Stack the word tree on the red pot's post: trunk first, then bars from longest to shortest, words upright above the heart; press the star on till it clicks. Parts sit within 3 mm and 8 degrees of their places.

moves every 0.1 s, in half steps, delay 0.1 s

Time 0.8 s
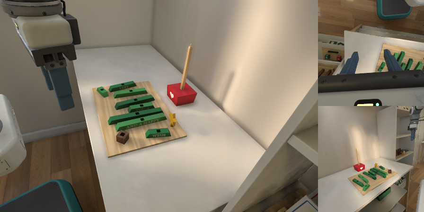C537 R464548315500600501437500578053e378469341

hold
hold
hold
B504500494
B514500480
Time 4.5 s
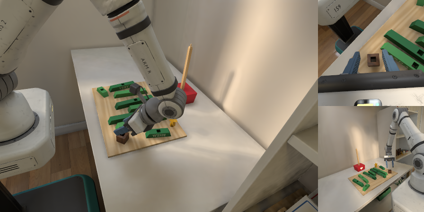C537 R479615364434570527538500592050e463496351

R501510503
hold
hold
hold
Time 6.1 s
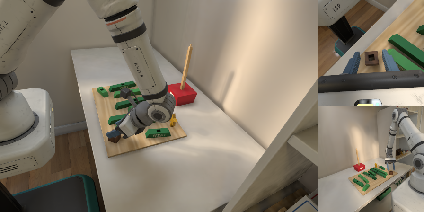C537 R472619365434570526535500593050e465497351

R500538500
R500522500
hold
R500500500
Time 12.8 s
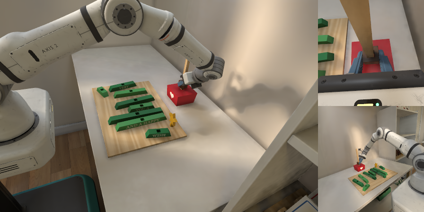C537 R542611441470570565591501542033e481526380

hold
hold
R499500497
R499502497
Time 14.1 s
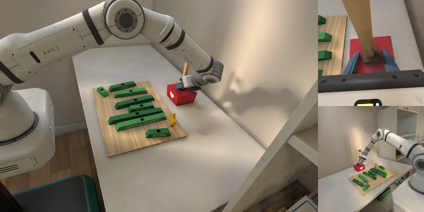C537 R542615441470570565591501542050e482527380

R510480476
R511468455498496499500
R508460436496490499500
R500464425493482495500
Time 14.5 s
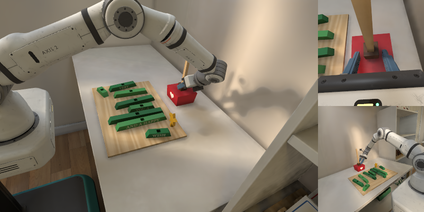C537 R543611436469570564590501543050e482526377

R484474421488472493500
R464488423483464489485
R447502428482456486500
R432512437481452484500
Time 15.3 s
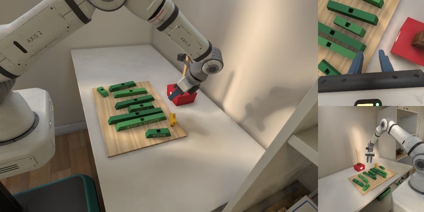C537 R525609409459587528555499583035e472508373

R419520477490450477500
R420516475491450475500
R420512473492452476500
R421510471497452475500
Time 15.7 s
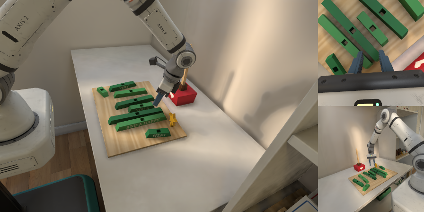C537 R510613404467594510526499597035e460496376

R423506467499450476500
R425504466501452477500
R427504467502456477500
R429508468504462480500
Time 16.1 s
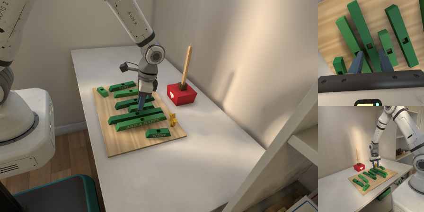C537 R493615397484599499490500600035e445485375

R431510468504468484500
R441518475504478491500
R458526486502490494500
R476524495501496498500
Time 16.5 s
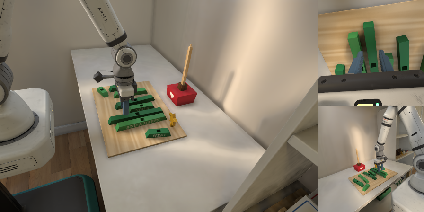C537 R477618390499600500463500593035e435479371

R490512498
hold
R500500500
hold
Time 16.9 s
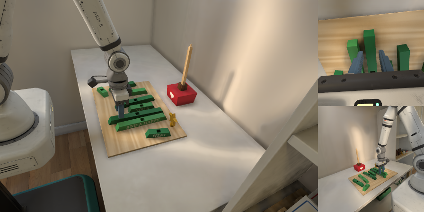C537 R474621389500600500461500592035e435479372

hold
R500518500
R500536500
R502542501
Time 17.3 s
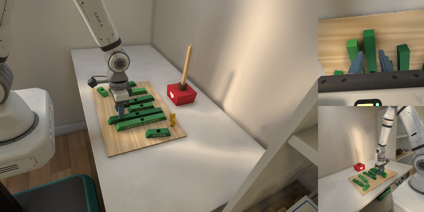C537 R474621390500600500462500592035e437480373

R500534500
R498518499
hold
R500500500
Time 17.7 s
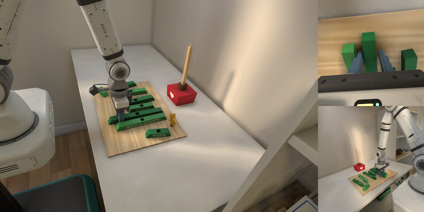C537 R474629389500600500462500592035e443484375

R500500500500500500465
hold
hold
hold
hold
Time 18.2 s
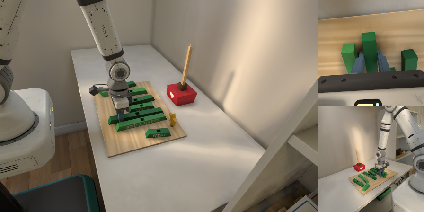C537 R474629390500600500462500592026e443484376

hold
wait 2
R502476501
R504452501500498500500
R509428504500494500500
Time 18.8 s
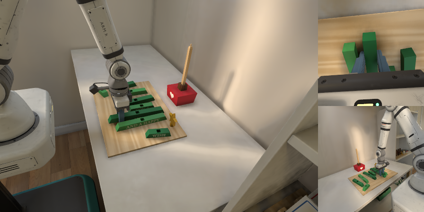C537 R474626390500600500462500592025e442483375

R518414509500486500500
R529408518500474500500
R538412524500464500500
R551418529500456500500
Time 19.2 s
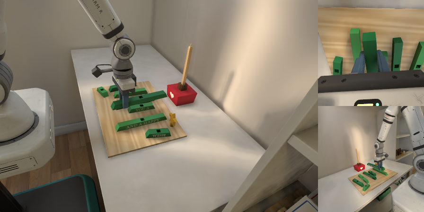C537 R479609392500600500449500586025e429476369

R560422534500450500500
R566426539500448500500
R569432542500448500500
R574436542500448500500
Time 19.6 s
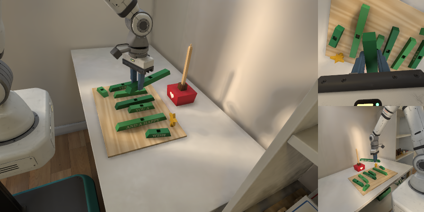C537 R492592400499600500421499562025e426475368

R574436542501448498500
R572434541501450498500
R570432540501450498500
R570430540500448500500
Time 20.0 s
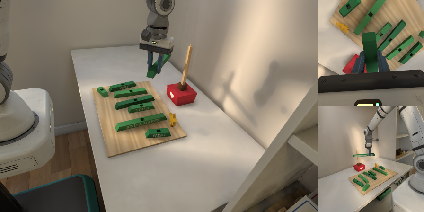C537 R507579409499600500404499528025e432478372

R570430536500448500500
R571430532500448500500
R576434530503450499500
R582446526503452499500
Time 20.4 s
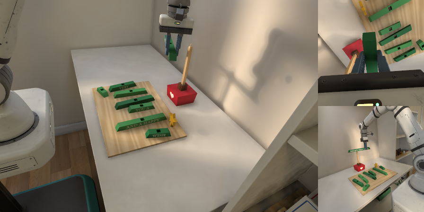C537 R522564416499600500401499490025e440482376

R587458524500456500500
R589478524500466500500
R586494523501478498500
R568508518501488498500
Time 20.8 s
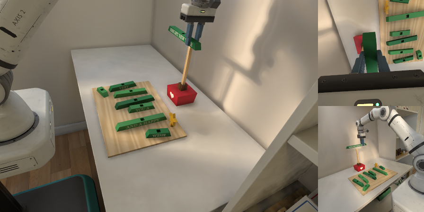C537 R541556421498600500408499462025e455494382

R549510513
R526508506500498500500
hold
R500498500
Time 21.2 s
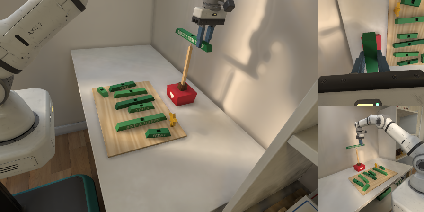C537 R550558424499600500409499458025e465505386

hold
hold
R500510500
R500518500
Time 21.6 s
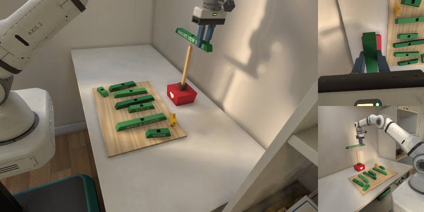C537 R550558424499600500409499458025e465506386

R500524500
R500526500
R500526500
R498528499
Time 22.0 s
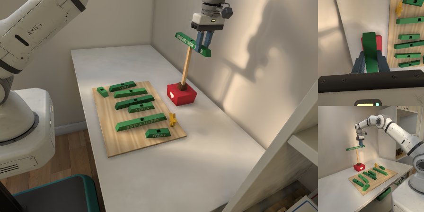C537 R550563424499600500409499458025e465506386

R498536499
R500548500
R500564500
R500576500
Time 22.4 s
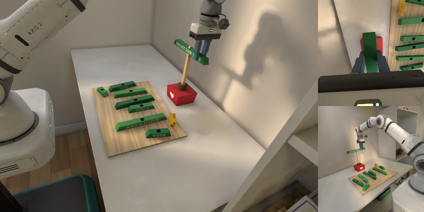C537 R550571424499600500409499458025e465506386

R500584500
R500586500
R500586500
R500586500
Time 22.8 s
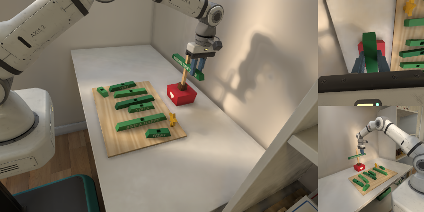C537 R550590424499600500409499458025e467508386

R500580500
R500568500
R500550500
R500534500
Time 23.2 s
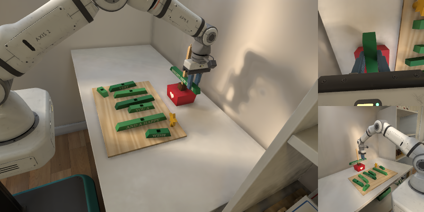C537 R549605424499600500409499458025e471513388

R500518500
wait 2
R500502500
R501504498
hold
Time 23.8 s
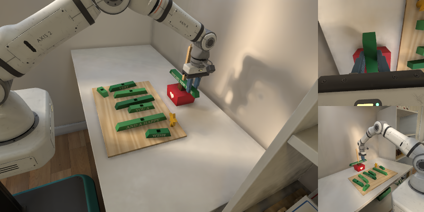C537 R549610424499600501409499458025e472515388

hold
R500504500498500499510
hold
hold
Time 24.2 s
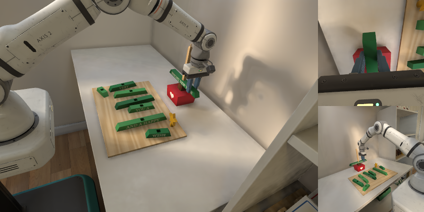C537 R549610424499600501409499458025e472515388

hold
R499494497
R504476491
R507458481
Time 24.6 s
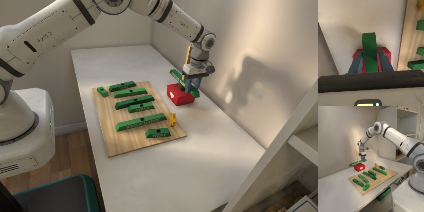C537 R549610423499600500409499458035e472515388

R501446470498504499500
R491446462494510498500
R476458456491520496500
R462480455484530496506
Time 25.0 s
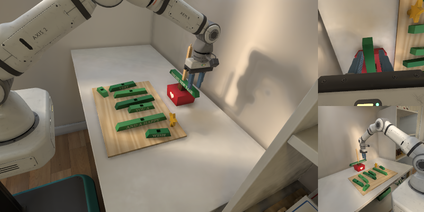C537 R550600418500600499408499461035e469509385

R453500456481540495500
R450510459478546496500
R446512457475548499500
R446512457474550501500
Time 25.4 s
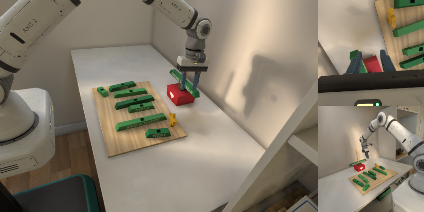C537 R540599409501599486401499488041e462501383

R446512457473550502500
R445512455474550505500
R444512457476550508500
R441512458477550508500
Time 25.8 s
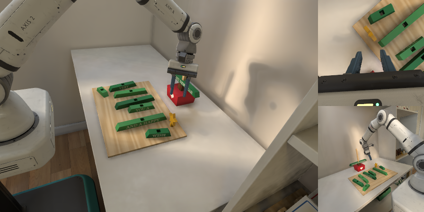C537 R529601399491594468403499524041e460500384

R440514461477548510500
R439516465478550513500
R439520470481550516500
R437522473482550519500
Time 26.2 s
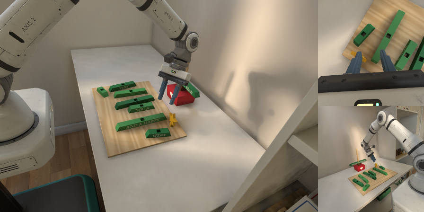C537 R516604391471587460418500557041e462501384

R439526480482548519500
R441530486484546519500
R448538490489540517500
R456542498492532514500
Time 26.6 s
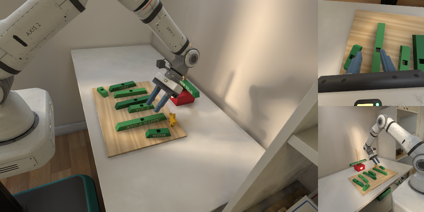C537 R503610387447576464443499582041e467506382

R466542504496522509500
R476538508498512506500
R488524504
hold
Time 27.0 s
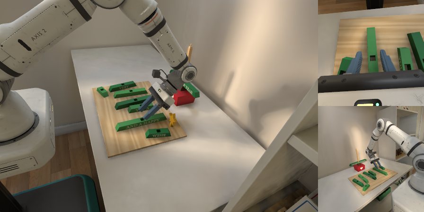C537 R496618387435571471458499591041e471511382

R500500500
hold
R500502500
R500518500
R500534500
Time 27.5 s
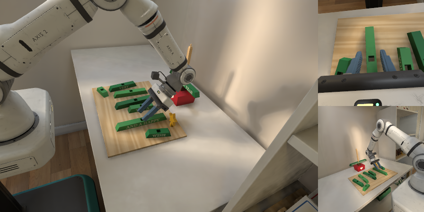C537 R495620387435570471458499591041e472512382

R500540500
R500534500
R500518500
R500506500
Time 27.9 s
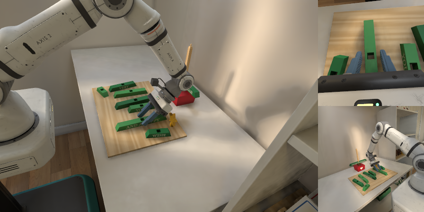C537 R495627387435570471458499591041e475516383

hold
R498500499500502500460
hold
R500500500500500500500
hold
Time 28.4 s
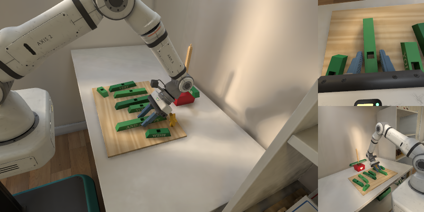C537 R495628387435570471459499591034e475517383

hold
hold
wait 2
R500476500
R501450503
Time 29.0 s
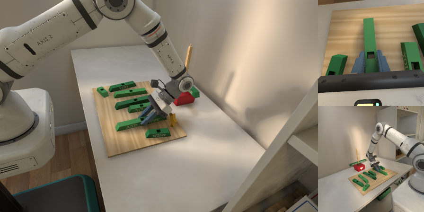C537 R495628387435570471459499591025e475517383

R503426510500506500500
R505414519500512500500
R508412529500524500500
R508416535499536502500
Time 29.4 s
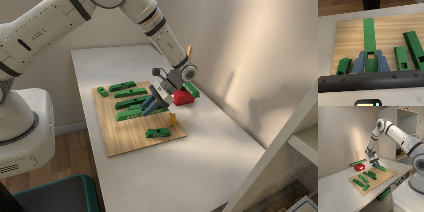C537 R496614390434571474463499593025e470509381

R511418543501548503500
R514418551502554501500
R519418557500556500500
R522420558500558500500
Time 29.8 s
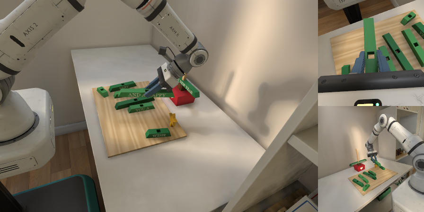C537 R499597399429570496494499600025e466503377

R527420558502558501500
R532420556502558501500
R538418545500558500500
R546416535500558500500
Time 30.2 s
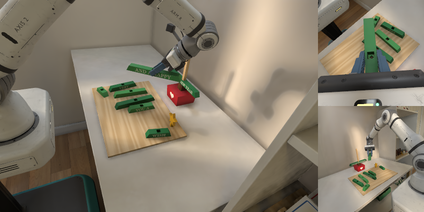C537 R505580411434570525535500594025e463498373

R552416527502556501500
R556420526502556501500
R561432535500556500500
R565444543500552500500
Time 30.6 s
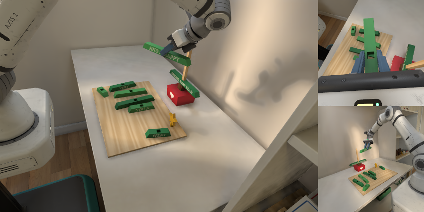C537 R515562417449570549570500572025e459493368

R568464550500544500500
R568480552501534498500
R556496548501520498500
R542502536503510499500
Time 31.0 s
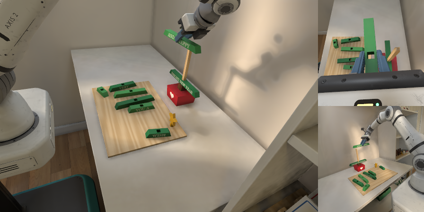C537 R530554427467571563589501546025e460494369

R522506521
R508502507
hold
hold
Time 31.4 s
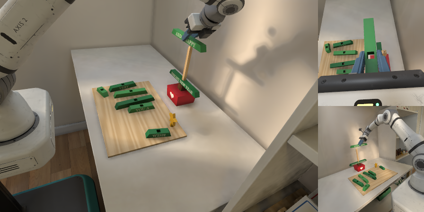C537 R535554432470570565591500542025e464498371

R509502514
R517504528
R523510535
R524514533
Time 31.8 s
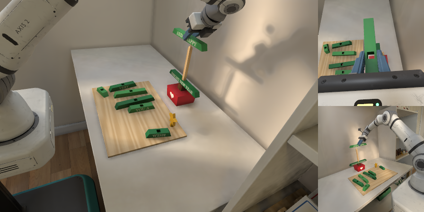C537 R537554434470570565591500542025e465501373

R519514529
R513512522499500502500
R506512511
R501514503
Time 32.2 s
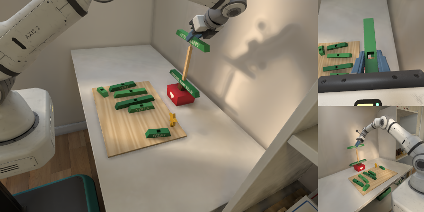C537 R541557441470570564591501542025e470507377

R500516500
R500518500
R501522498
R499526497
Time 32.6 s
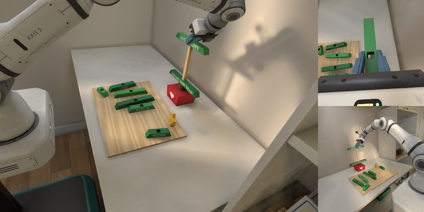C537 R542561442469570564591501542025e471508377

R498534499
R500544500
R502556501
R500566500
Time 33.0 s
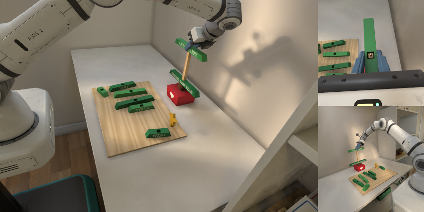C537 R542567441470570564591501542025e472509377

R500574500
R500578500
R500578500
R500576500
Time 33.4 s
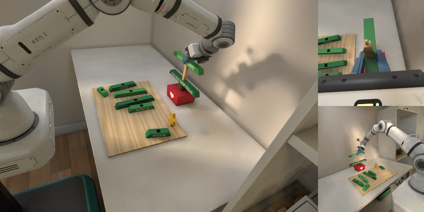C537 R542581442469570564591501542025e475514378

R500570500
R500558500
R500544500
R500530500
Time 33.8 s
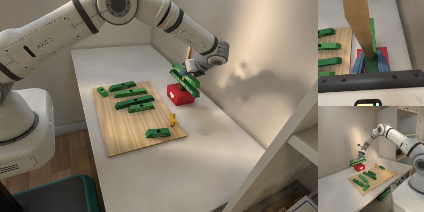C537 R542598441469570564591501542025e478519379

R500516500
hold
hold
R500502500500500500516
hold
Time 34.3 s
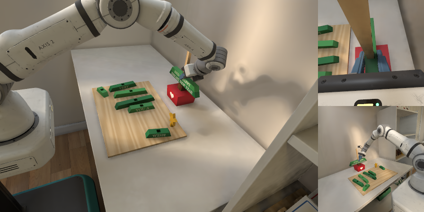C537 R542602441470570564591501542025e479521379

hold
hold
hold
R498498499
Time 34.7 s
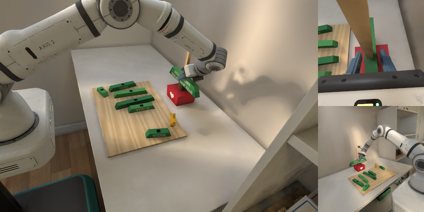C537 R542602442470570564591501542041e479521379

R502488494
R507472483
R511454466500498500500
R513444449500494500500
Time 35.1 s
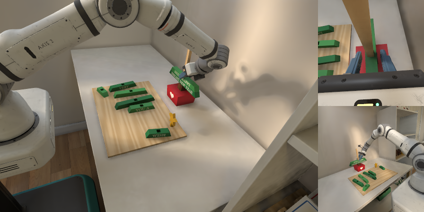C537 R542599439470570564591501542041e478520378

R506454442498488499500
R487476441498480499500
R461496450496468499493
R437506463497456497500
